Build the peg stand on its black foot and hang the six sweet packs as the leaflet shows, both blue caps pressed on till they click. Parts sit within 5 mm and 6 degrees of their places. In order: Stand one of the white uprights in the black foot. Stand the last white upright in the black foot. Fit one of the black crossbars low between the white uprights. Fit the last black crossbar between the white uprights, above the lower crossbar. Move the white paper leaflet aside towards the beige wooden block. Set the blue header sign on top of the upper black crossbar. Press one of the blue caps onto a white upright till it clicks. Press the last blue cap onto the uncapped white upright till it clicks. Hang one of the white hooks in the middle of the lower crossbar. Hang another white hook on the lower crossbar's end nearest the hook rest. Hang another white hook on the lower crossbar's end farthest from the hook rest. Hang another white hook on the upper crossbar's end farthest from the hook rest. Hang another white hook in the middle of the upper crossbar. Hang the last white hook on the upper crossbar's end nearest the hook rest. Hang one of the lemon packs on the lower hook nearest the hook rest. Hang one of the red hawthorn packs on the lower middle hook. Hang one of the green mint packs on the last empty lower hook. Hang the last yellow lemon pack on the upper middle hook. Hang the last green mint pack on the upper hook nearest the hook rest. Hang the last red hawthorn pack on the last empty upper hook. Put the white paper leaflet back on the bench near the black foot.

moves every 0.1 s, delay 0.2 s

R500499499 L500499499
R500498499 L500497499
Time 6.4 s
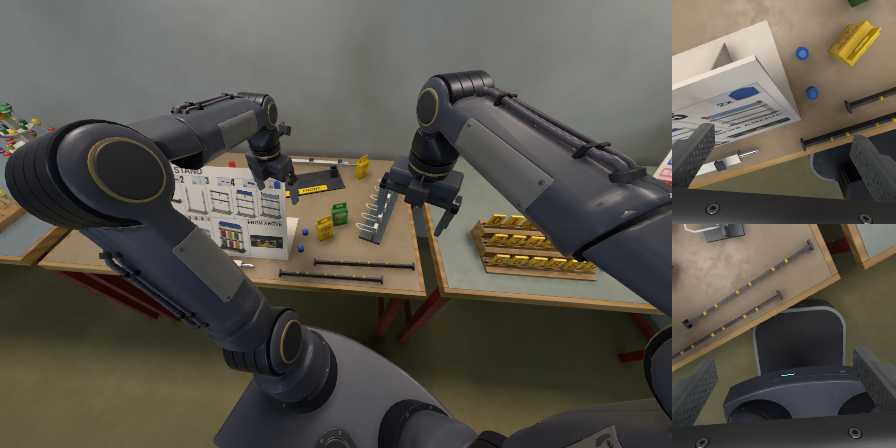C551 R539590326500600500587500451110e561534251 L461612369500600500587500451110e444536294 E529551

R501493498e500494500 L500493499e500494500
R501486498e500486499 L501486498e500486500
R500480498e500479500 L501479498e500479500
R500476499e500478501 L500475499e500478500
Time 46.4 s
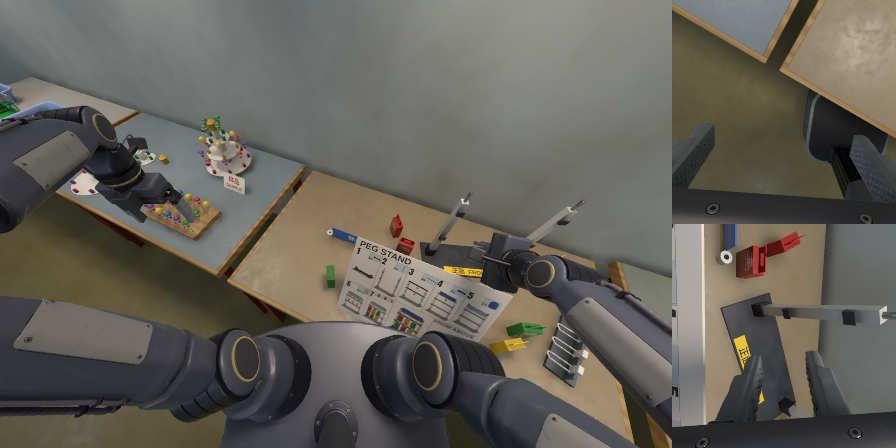C555 R591625316506577564523437574035e572541214 L399610333500600500600500500110e421534260 E500554

R531502442497507505500e471528464
R530508443495506504500
R527517446492506504500
R524524449490505503500
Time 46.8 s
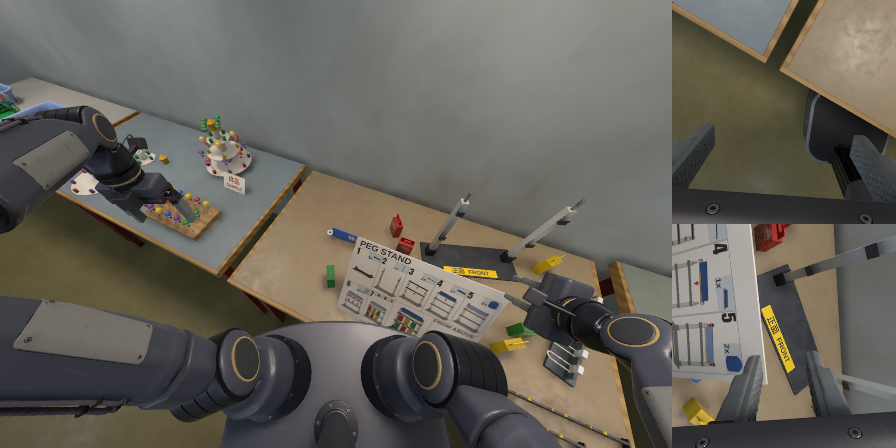C555 R603625293505578562536440572035e562556194 L399610333500600500600500500110e421534260 E500554

R522533452489503502500
R521540453487502502500
R518548456485501501500
R517554457483500500500
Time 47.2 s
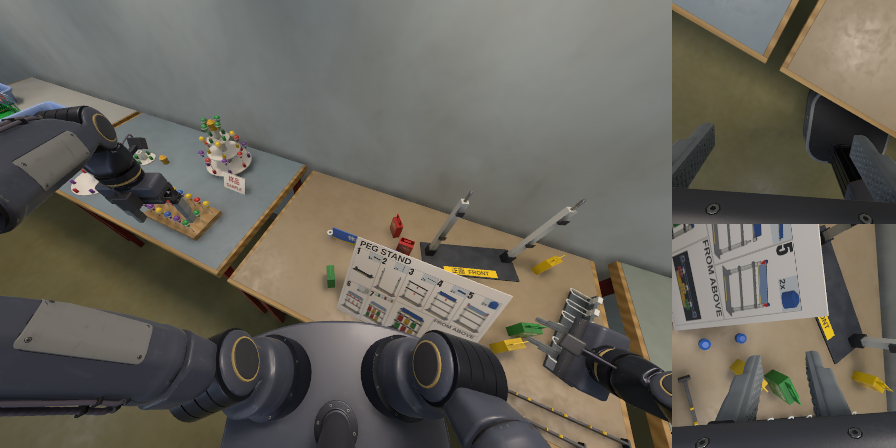C555 R611634275504584554542449575035e558560190 L399610333500600500600500500110e421534260 E500554

R515556459482500500500
R515557459482500500500
R515557459482499500500
R515556459482499500500 L500500500
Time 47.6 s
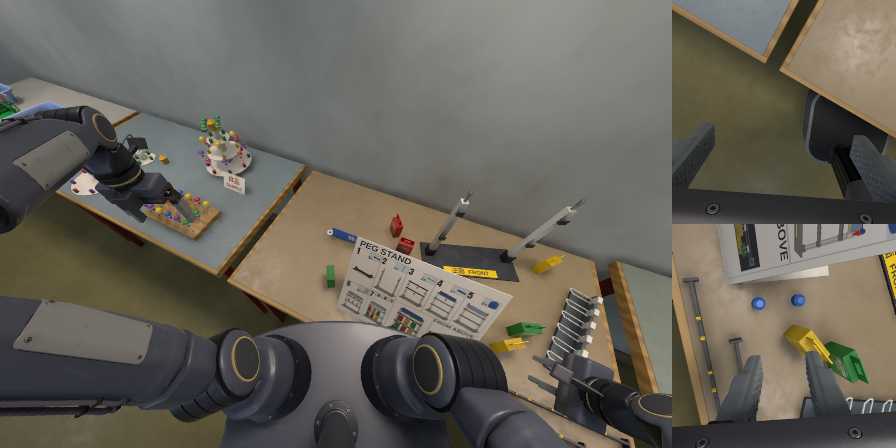C555 R618658256502594533543469585035e568556194 L399610333500600500600500500110e421534260 E500554

R515553460483499500500
R514550462484499500500
R511538470487499500500
R509525479490500499500
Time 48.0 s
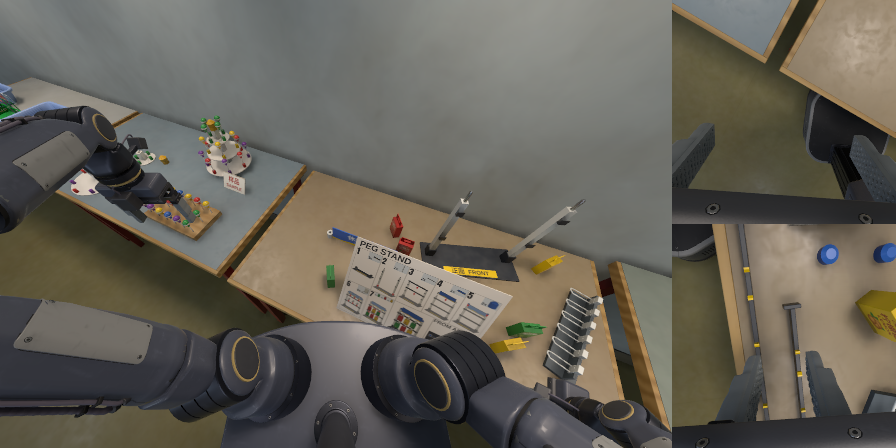C555 R623679242500599514541488590035e589558202 L399610333500600500600500500110e421534260 E500554

R505511489
R503503496
R501500498499500500500
hold
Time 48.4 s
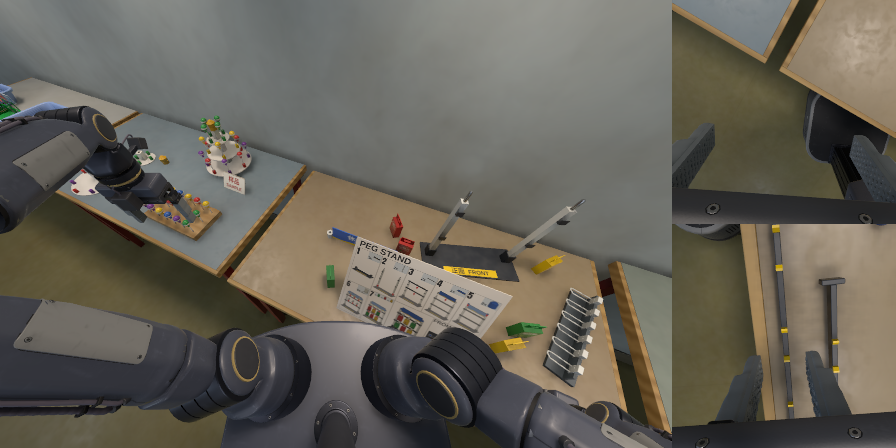C555 R626691234499600501541500591035e600564206 L399610333500600500600500500110e421534260 E500554

hold
R500499500
hold
R500499501
hold
R500499501
